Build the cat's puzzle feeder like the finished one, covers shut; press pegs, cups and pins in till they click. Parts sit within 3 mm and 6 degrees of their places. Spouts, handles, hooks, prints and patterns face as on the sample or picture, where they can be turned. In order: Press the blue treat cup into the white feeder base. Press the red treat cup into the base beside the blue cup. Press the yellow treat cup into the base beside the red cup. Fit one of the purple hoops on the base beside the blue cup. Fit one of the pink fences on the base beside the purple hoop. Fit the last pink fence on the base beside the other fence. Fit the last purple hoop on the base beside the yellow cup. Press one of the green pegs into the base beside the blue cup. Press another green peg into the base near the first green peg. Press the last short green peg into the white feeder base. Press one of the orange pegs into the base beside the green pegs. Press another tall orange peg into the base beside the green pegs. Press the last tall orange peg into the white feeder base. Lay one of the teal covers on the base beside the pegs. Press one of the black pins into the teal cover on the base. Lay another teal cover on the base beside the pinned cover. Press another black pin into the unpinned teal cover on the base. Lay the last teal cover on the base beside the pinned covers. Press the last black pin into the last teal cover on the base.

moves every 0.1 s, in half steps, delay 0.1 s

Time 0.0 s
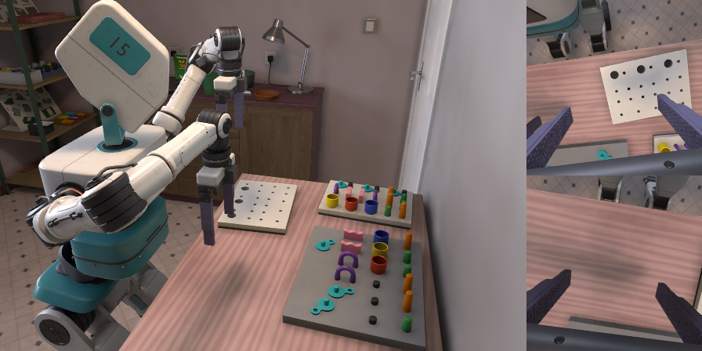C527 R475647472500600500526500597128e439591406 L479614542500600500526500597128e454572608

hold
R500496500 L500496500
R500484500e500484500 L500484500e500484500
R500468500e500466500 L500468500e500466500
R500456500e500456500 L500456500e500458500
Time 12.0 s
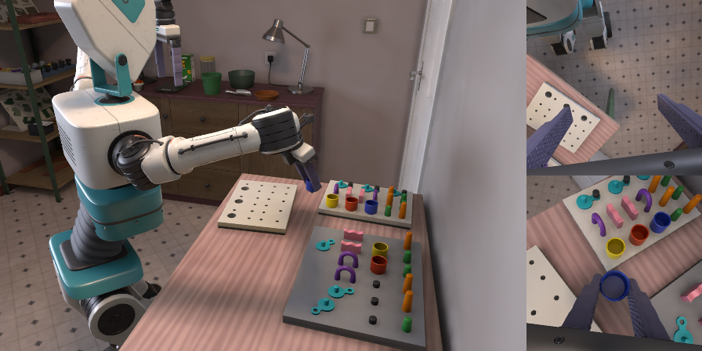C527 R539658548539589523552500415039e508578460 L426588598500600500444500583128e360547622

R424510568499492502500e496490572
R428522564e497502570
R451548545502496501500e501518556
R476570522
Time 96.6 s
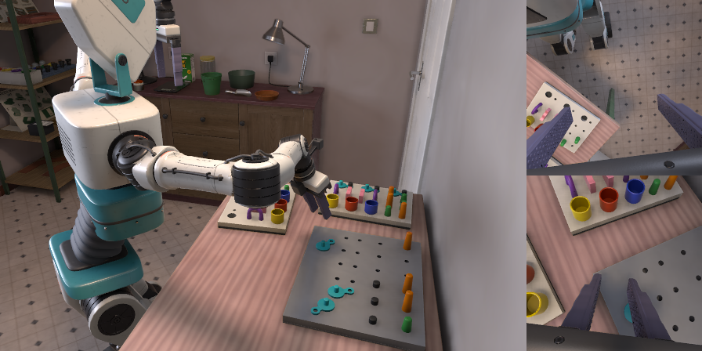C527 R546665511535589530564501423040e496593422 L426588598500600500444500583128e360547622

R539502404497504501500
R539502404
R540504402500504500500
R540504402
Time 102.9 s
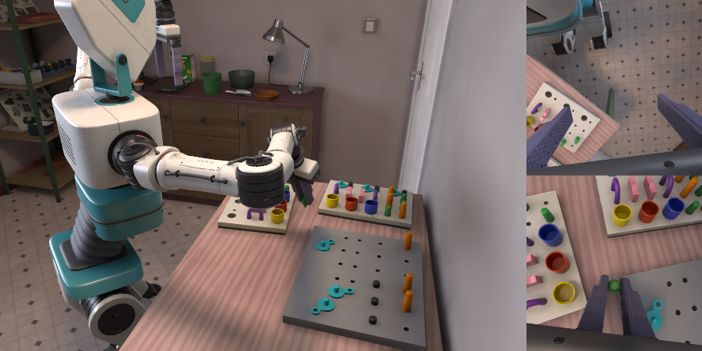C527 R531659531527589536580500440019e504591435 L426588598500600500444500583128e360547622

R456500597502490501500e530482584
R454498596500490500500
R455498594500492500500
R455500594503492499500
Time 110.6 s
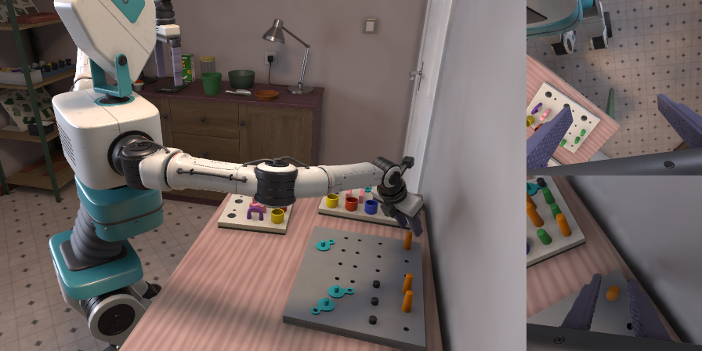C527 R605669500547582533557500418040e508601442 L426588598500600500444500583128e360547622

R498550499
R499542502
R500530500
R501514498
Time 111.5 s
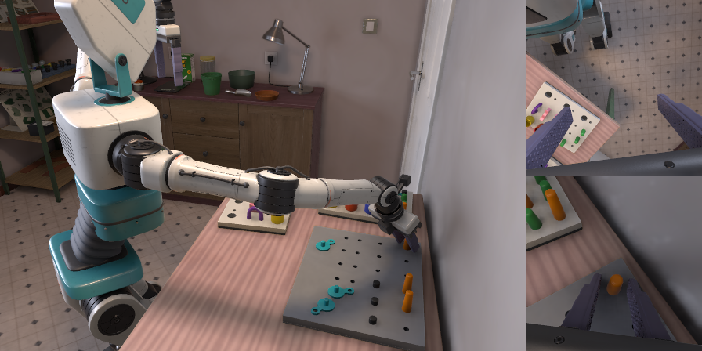C527 R604680499547582533557500418029e508607443 L426588598500600500444500583128e360547622

hold
hold
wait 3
R500480500
R500456500
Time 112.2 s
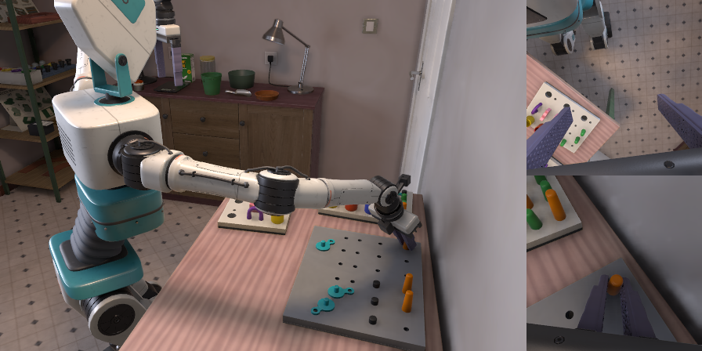C527 R604680500547582533557500418019e508607443 L426588598500600500444500583128e360547622

R500428500
R493412506
R473422530500496500500
R450446557500494500500
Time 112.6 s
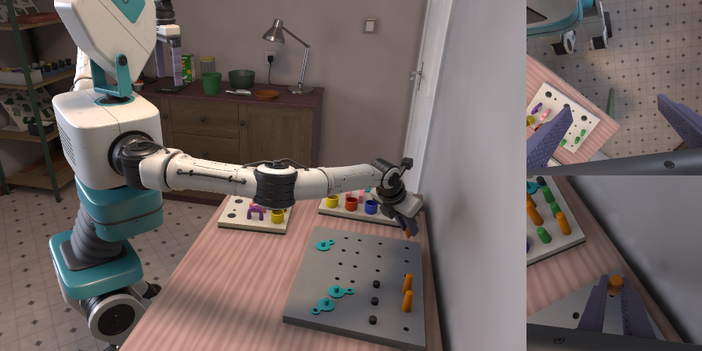C527 R603664501547582533557500418019e507599440 L426588598500600500444500583128e360547622

R437474574500492500500e496476494
R431492580500490500500e499478502
R430500581500490500500e501486507
R428500581499490502500
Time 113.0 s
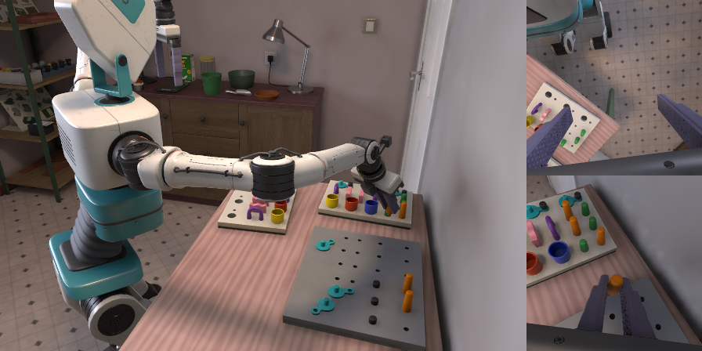C527 R591658515546582535562500421019e506595439 L426588598500600500444500583128e360547622

R427500583501490503500
R429500583502492501500
R430500581500492500500
R427500583500490500500
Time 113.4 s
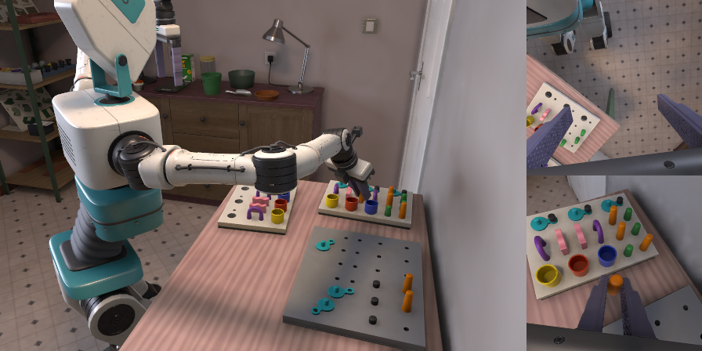C527 R573659535543582539567500426019e508593445 L426588598500600500444500583128e360547622

R427500583502490501500e509486541
R430500581501490503500
R430500581500490500500
R428502581500490500500
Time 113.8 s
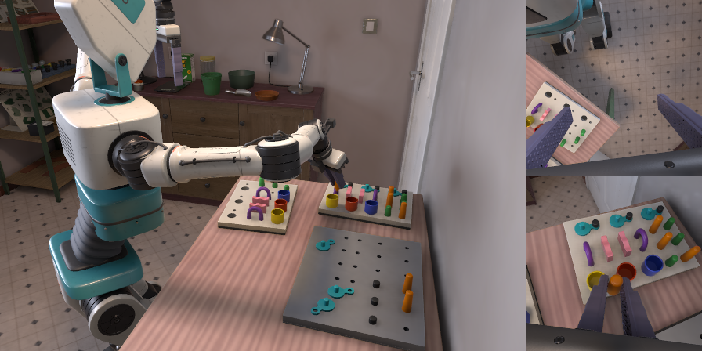C527 R559658551540582542572500431019e510591453 L426588598500600500444500583128e360547622

R430500581500490500500
R430498581500490500500e503490566
R428500581500492500500e500490569
R428502581502492501500e496494572
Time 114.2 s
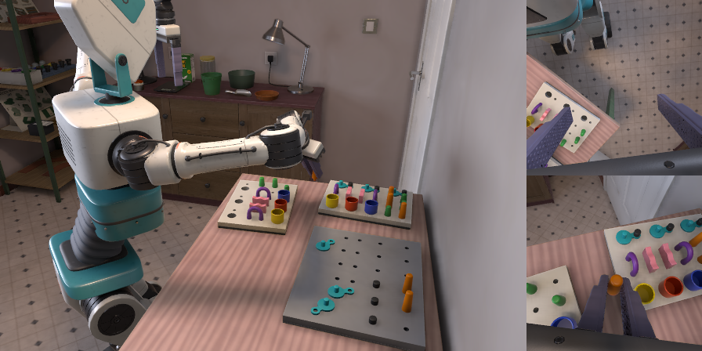C527 R544658570537582544577500436019e511590466 L426588598500600500444500583128e360547622

R431510580502490501500
R437522574500490500500
R456552549500494500500
R479574524
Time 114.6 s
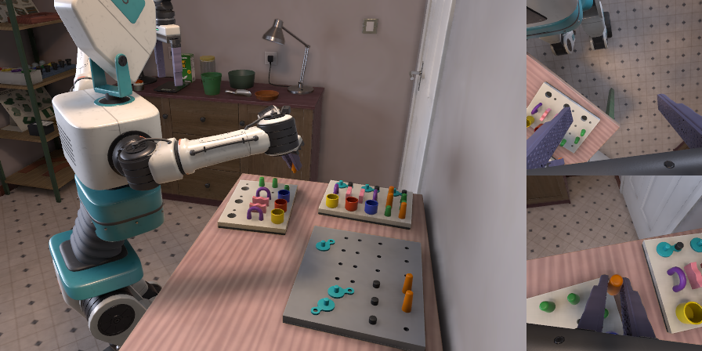C527 R528661587534582546581500441019e510590482 L426588598500600500444500583128e360547622

R493570508
R499548502e500522511
R500522500e500508506
hold
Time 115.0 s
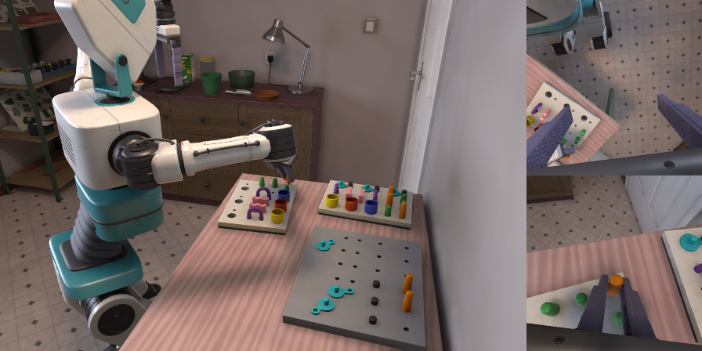C527 R525675590533582547581500442019e510597487 L426588598500600500444500583128e360547622

R501502498
hold
hold
hold
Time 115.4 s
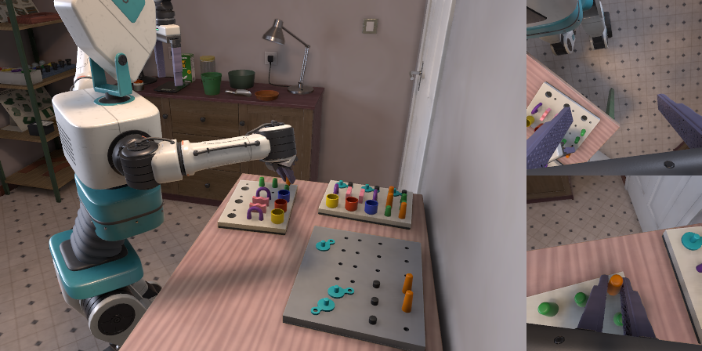C527 R525676590533582547581500442019e510598487 L426588598500600500444500583128e360547622

R499506497
R499512497
R498516499
R500514500
R500510500
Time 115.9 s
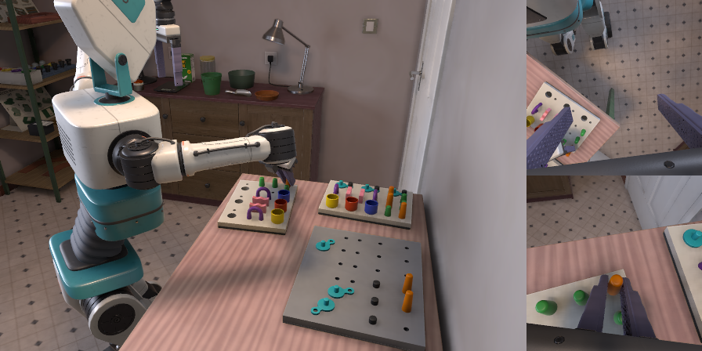C527 R525678590533582547581500442019e510599487 L426588598500600500444500583128e360547622

hold
hold
R500502500
R500504500
R499518497497500501500
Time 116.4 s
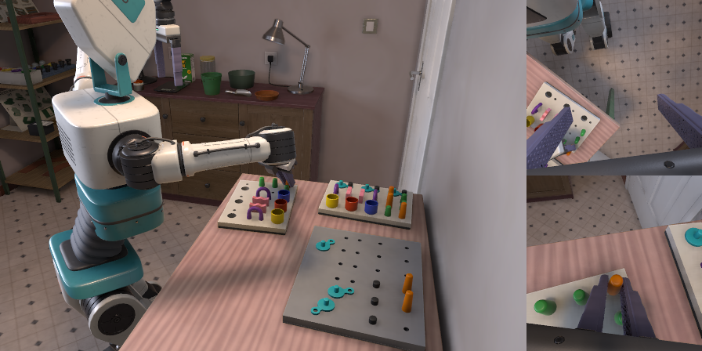C527 R525679590533582547581500442019e510600487 L426588598500600500444500583128e360547622

R499534493494500504500
R499546491491500505500
R499554487491502505500
R499558487491502507500
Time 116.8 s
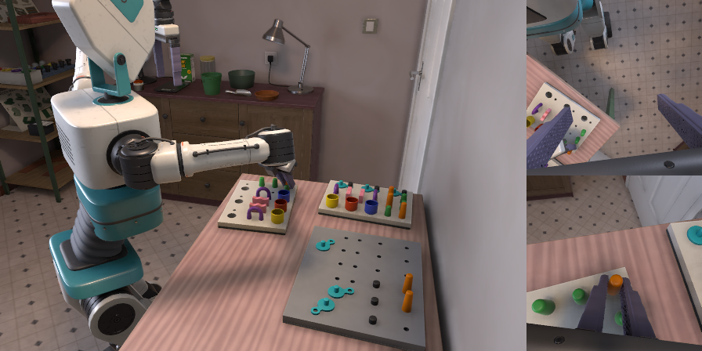C527 R525680590533582547582500442019e510601488 L425588597500600500444500583128e360547622

R499554487
R499528493495500502500e498502504
R501502498500500500500e500492500
R500496500
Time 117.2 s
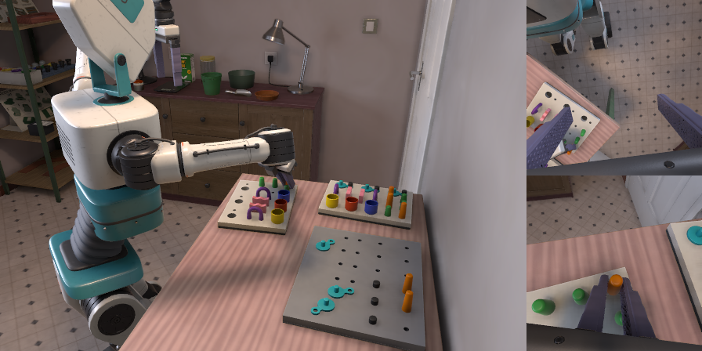C527 R525680590533582547582500442019e510600488 L426589598500600500444500583128e360547622

hold
R500494500
hold
R500494500500500500512
hold
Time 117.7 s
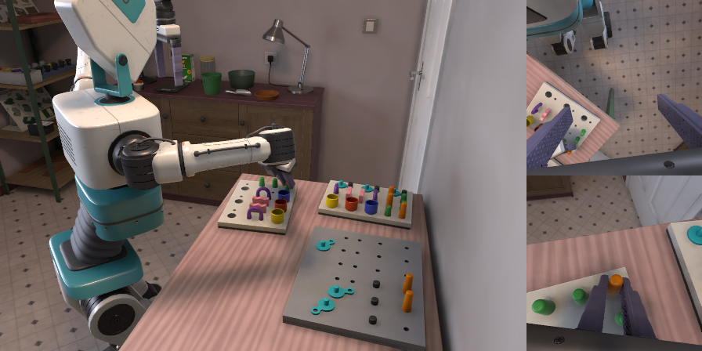C527 R525680590533582547582500442019e510600488 L426588598500600500444500583128e360547622

hold
R499500497
R501500498
R500482500
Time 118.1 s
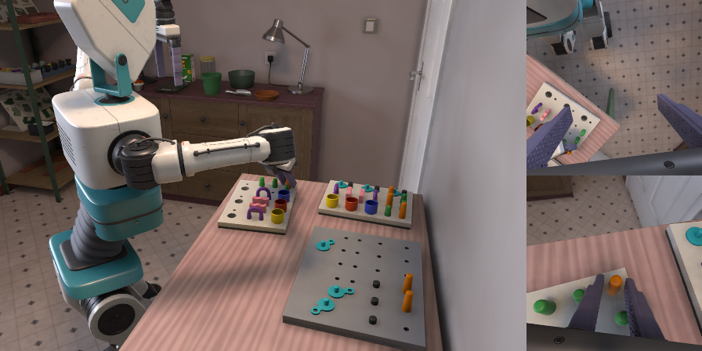C527 R525680590533582547581500442031e510599488 L426588598500600500444500583128e360547622

R501460498
R505434489
R511420474
R526440446500504500500e505464446
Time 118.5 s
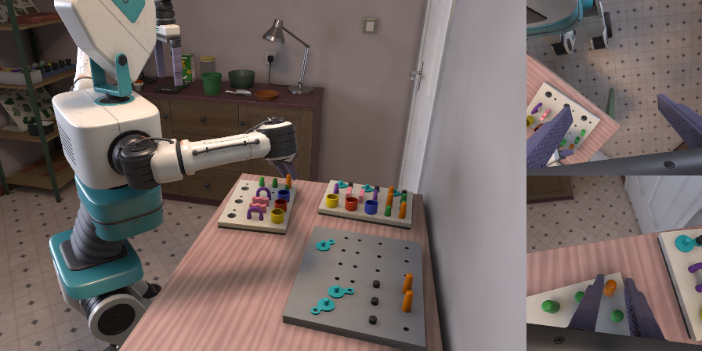C527 R526666587533582547581500442031e510593483 L426588598500600500444500583128e360547622

R540476419497508501509e506478427
R545496406497508503500e504490415
R548502403497506503500
R547504402497506503500
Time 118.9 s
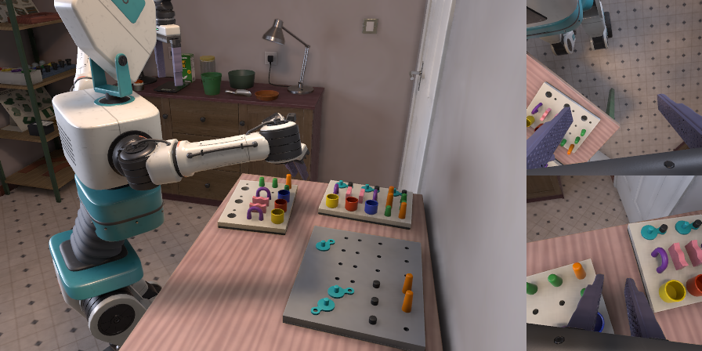C527 R535663570535583544579500438040e511590470 L426588598500600500444500583128e360547622

R546504404497508501500
R548504405497508501500
R548504405497508503500e483504421
R546504404497508503500e479504429
